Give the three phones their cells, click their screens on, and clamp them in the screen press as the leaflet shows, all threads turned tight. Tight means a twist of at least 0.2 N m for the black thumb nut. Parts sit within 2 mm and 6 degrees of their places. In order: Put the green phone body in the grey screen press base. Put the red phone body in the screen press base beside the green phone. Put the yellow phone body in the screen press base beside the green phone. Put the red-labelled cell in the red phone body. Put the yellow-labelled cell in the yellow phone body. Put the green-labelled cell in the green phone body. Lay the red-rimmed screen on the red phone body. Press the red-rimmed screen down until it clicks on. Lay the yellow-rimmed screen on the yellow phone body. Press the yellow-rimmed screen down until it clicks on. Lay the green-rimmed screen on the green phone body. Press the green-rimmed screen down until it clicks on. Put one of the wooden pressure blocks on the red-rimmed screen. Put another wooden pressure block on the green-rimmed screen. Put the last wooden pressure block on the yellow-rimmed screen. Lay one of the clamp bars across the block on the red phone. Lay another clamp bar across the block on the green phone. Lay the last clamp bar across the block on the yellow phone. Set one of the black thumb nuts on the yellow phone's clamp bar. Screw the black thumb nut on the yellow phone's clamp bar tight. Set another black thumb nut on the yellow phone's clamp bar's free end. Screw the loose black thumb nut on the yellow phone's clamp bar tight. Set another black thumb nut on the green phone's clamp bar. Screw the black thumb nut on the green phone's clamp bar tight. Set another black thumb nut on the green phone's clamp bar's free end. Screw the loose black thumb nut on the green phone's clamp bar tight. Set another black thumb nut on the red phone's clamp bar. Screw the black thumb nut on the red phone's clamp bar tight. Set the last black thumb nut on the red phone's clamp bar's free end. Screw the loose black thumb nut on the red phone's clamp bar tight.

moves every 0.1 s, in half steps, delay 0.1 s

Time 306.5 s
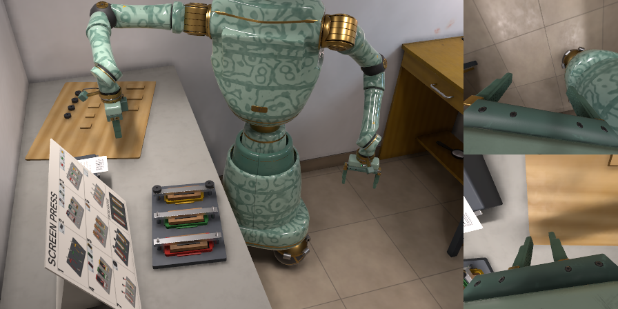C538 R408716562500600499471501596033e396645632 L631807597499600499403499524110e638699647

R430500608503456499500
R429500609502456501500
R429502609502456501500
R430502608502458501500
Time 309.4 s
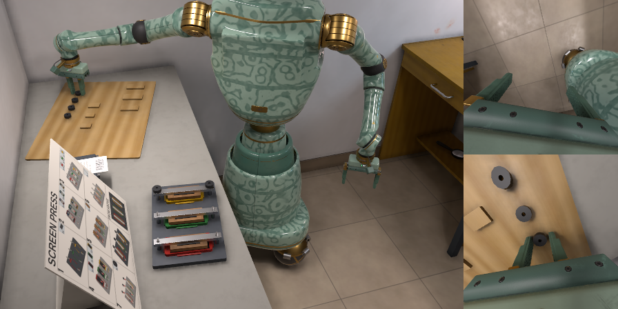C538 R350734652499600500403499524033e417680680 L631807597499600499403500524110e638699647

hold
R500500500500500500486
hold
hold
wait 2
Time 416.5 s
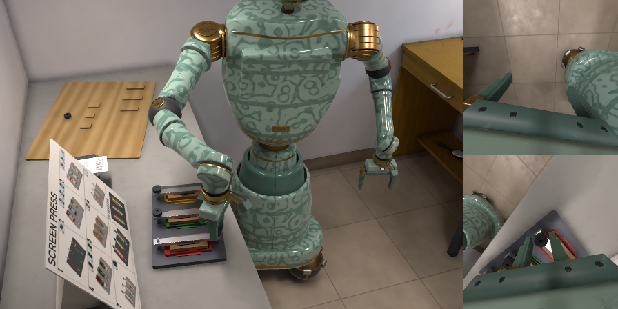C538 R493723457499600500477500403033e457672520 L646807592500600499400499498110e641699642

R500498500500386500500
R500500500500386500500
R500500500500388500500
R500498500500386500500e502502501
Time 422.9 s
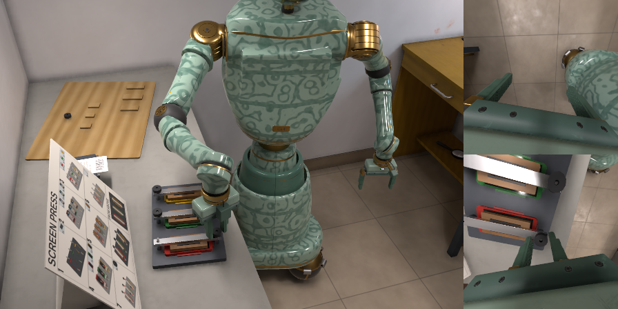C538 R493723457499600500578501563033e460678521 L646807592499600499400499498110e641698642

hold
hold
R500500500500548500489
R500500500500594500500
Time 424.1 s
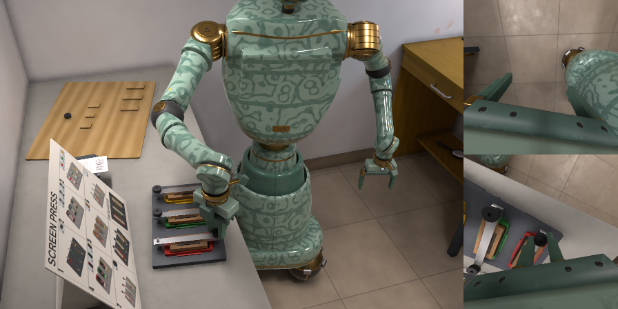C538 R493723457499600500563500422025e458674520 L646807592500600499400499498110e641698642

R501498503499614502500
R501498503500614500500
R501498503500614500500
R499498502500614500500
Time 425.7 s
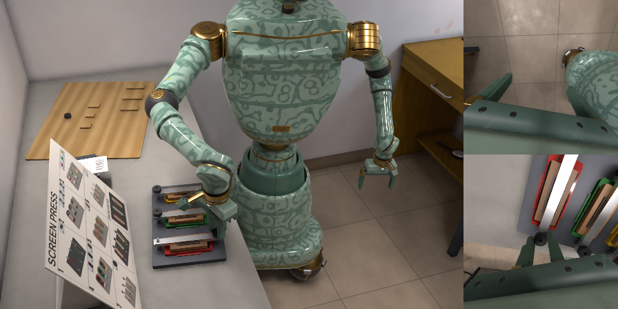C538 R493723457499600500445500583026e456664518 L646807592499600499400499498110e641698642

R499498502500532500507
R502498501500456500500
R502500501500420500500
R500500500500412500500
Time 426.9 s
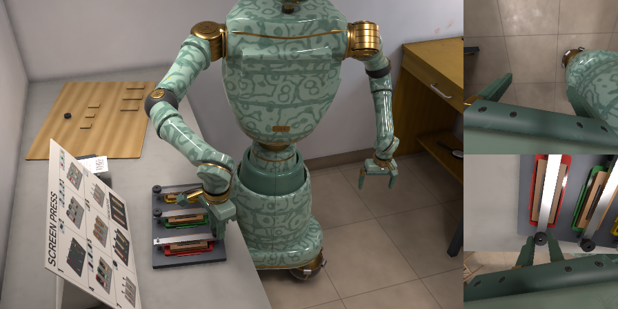C538 R494723457499600499457500590026e456664519 L646807592499600499400499498110e641698642

hold
hold
R497500501502532501500
R497500501500558500500e496484498
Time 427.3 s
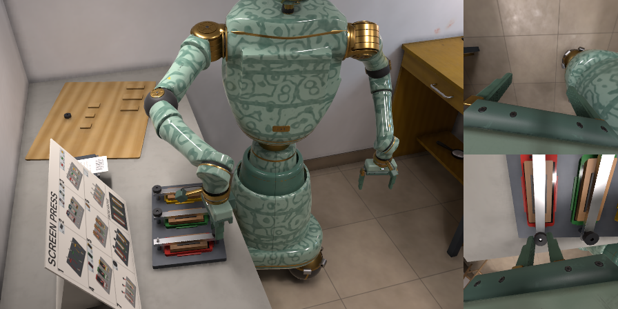C538 R493723456499600499468500595025e456663518 L646807592499600499400499498110e641698642

R499500502500544500500
R499498502500516500510
R499498502502504501509
hold
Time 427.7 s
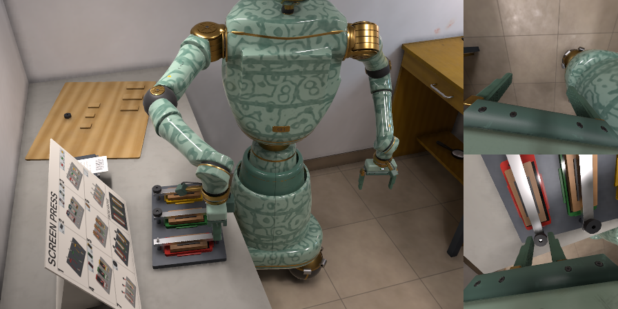C538 R493723456499600500493500600034e455662518 L646807592500600499400499498110e641699642

R502500501
hold
hold
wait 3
R500498500498458499500
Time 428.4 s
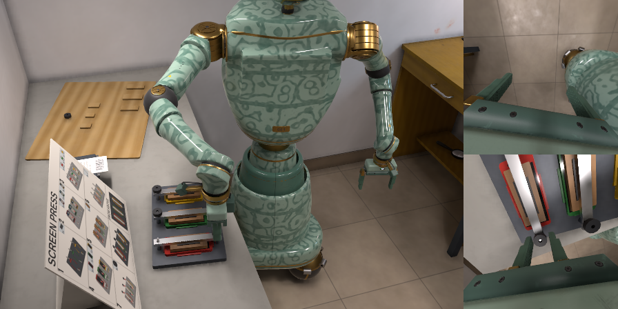C538 R493723457499600500494500600033e456662518 L646807592500600499400499498110e641699642

R500498500498414499500
R499500502500396500500
R499500502502396501500
R500498500500394500500
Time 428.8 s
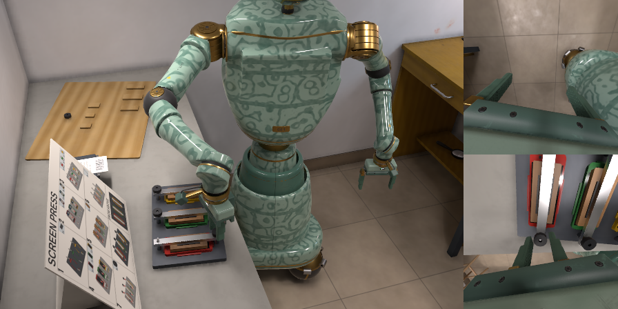C538 R493723457499600499447500585033e455664518 L646807592500600499400499498110e641699642

R500500500500394500500
R500500500500394500500
R500500500500396500500
R500498500500394500500
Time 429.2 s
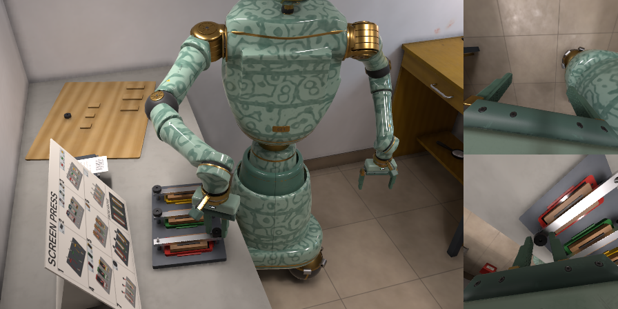C538 R493723457499600500401499514033e456667519 L646807592500600499400499498110e641699642

R500498500500410500488
R499500502500484500500
R499500502500564500500
R500500500500604500500
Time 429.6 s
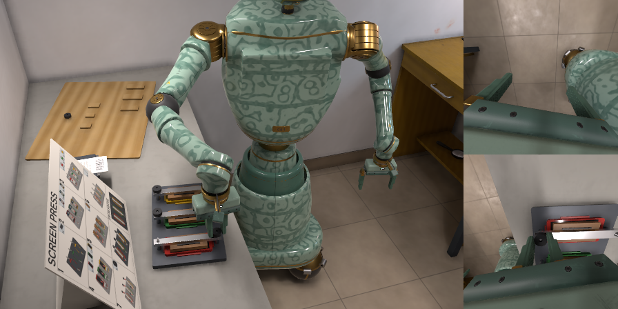C538 R493723457499600499402499480025e456668519 L646807592500600499400499498110e641699642

R500500500500612500495
R500500500500614500500
R499500502500616500500
R499500502500616500500
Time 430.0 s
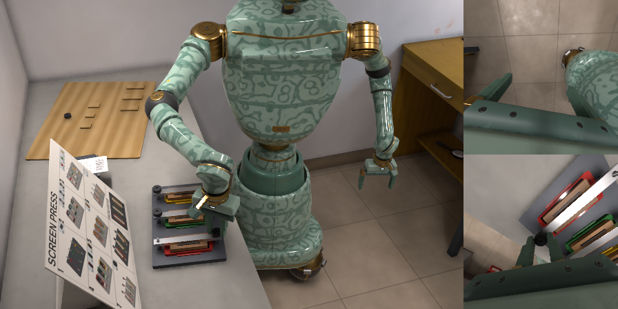C538 R493723457499600500418500557025e456665519 L646807592500600499400499498110e641699642

R499498502499606502500
R499498502499568502500
R499498502500528500500
hold
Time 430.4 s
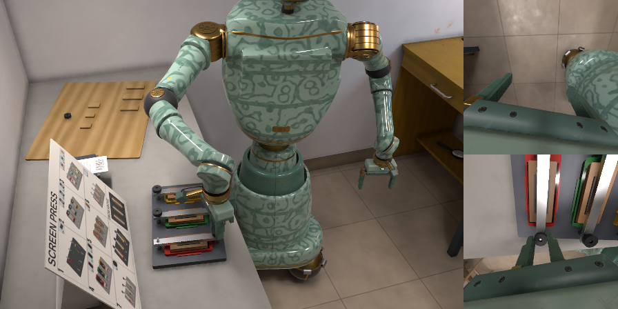C538 R493723457499600499464500593025e455663518 L646807592499600499400499498110e641699642

hold
R497498501500530500500
R497500501500556500500
R499500502502544501500
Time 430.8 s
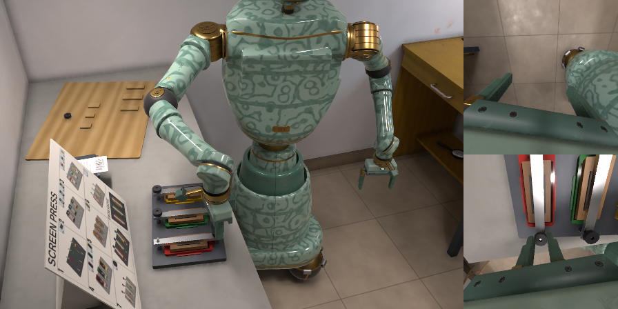C538 R493723456499600499480501598025e455663518 L646807592499600499400499498110e641699642

R499498502502518501510
R499498502500502500508
hold
hold
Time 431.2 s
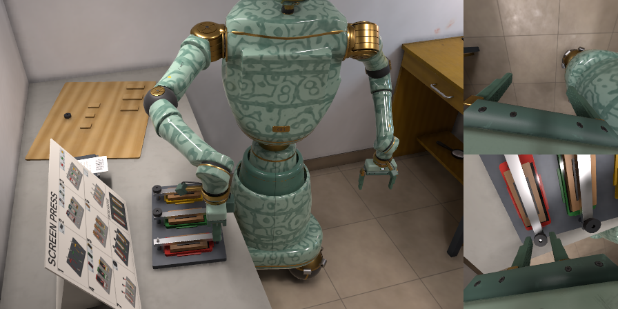C538 R493723457499600500494500600032e455662518 L646807592499600499400499498110e641699642

R502500501
hold
hold
hold
R500484500
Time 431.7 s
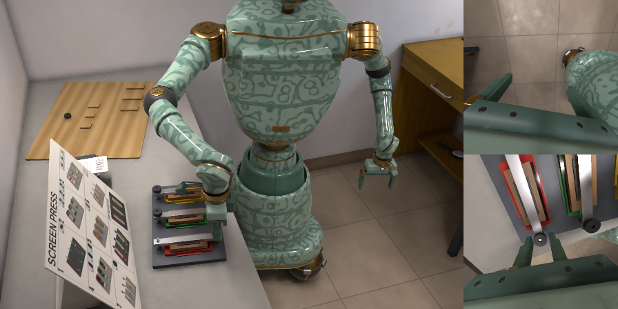C538 R493723457499600500494500600032e455662518 L646807592500600499400499498110e641699642

R499470502
R493466508
R483474518500498500500
R463484539500494500500
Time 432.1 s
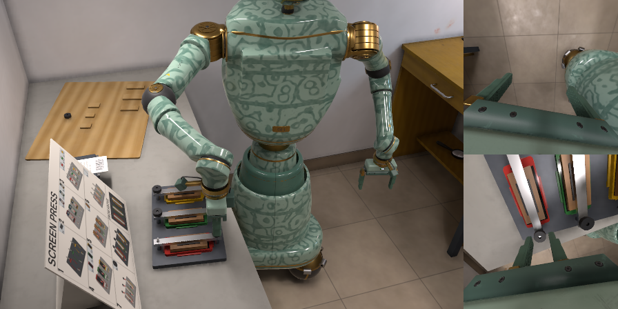C538 R493719457499600499493500600032e454660518 L646807592499600499400499498110e641699642

R443492562500492500500
R425496582500488500500
R413498596502484501500
R409498601503482499500
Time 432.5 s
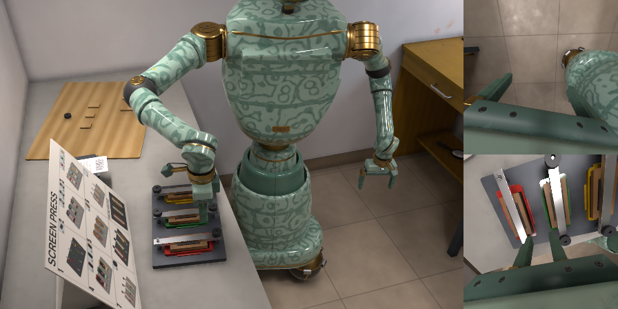C538 R482716469499600499487501599032e438659527 L646807592499600499400499498110e641699642

R409500601503480499500
R410500602503478499500
R410500602502476501500
R409498601502476501500
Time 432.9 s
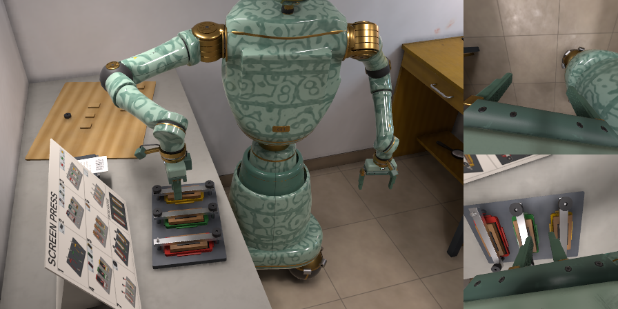C538 R460716492499600499471501596032e415657554 L646807592499600499400499498110e641698642

R409498601503474499500
R409500601503474499500
R409500601500472500500
R409500601500472500500
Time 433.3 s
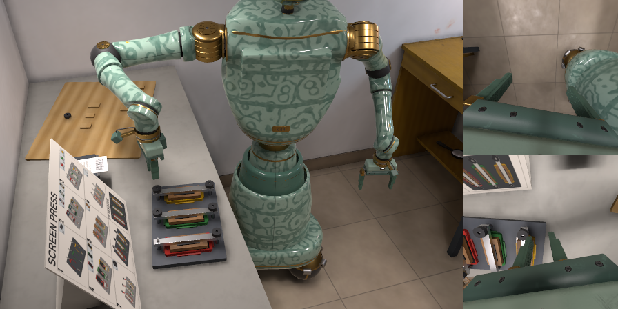C538 R441716513500600499454501589032e407651581 L646807592500600499400499498110e641698642

R409498601503472499500
R410498599503472499500e511472618
R411500597502472501500e519480615
R412500598500472500500e527486608
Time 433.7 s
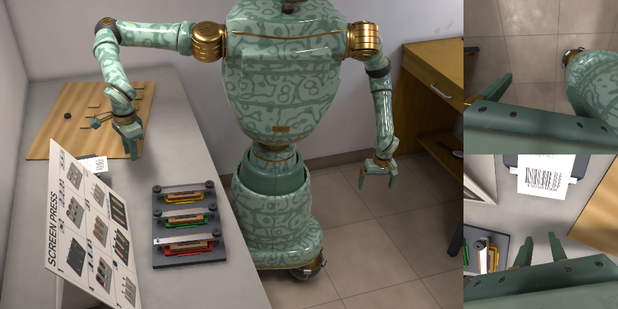C538 R424716532500600499438501579032e408645601 L646807592499600499400499498110e641698642

R410500599500472500500e533490598
R410500599502472501500e535496585
R411502597502472501500e536504576
R411502597500472500500e535510565
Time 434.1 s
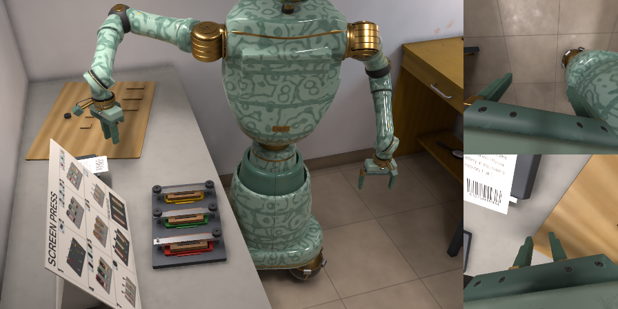C538 R404717553500600499424501564032e414643623 L646807592499600499400499498110e641699642

R411504597500474500500e532516554
R410506599502474501500e527520542
R409506596501474503500e521524532
R409508596501476503500e515528522
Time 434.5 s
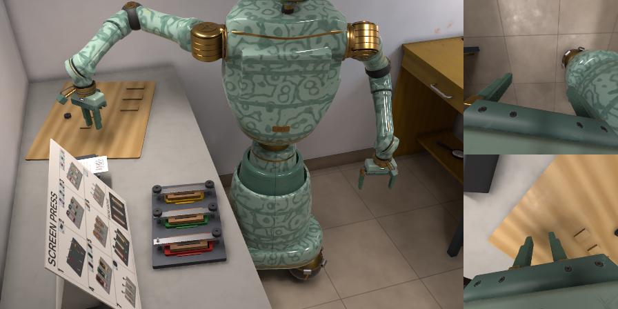C538 R383718576501600499411501546032e422648636 L646807592500600499400499498110e641698642

R410510599501478503500e508530511
R411514597502480501500e499532497
R410518594501482503500e490534485
R417526585501484503500e484538475
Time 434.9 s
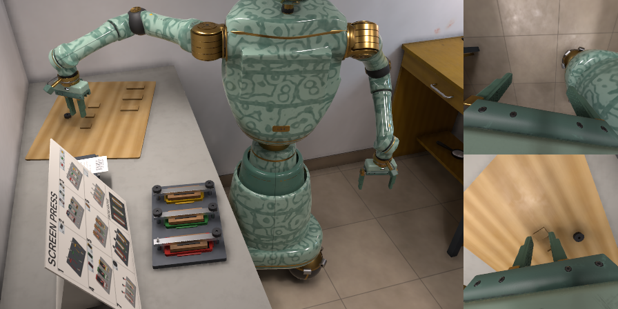C538 R366720595501600499406501534032e423653638 L646807592499600499400499498110e641699642

R431532572501488503500
R455532544501492503500
R476528519
R489516503
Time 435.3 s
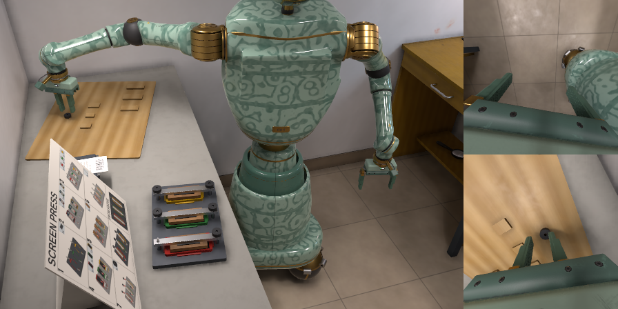C538 R353727610501600499403501525032e420660633 L646807592500600499400500498110e641699642

hold
hold
hold
hold
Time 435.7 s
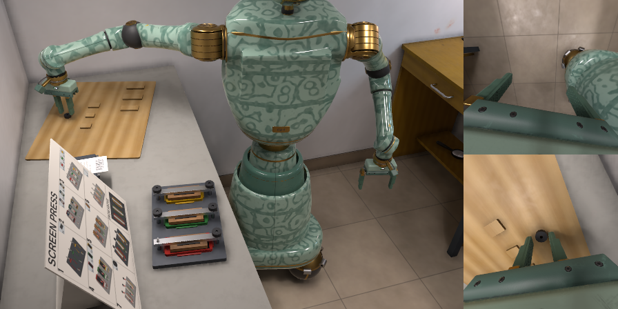C538 R351729611500600500403500525032e420662631 L646807592500600499400500498110e641699642

R500500500
hold
R500504500
R499514502500498500500
R499522502
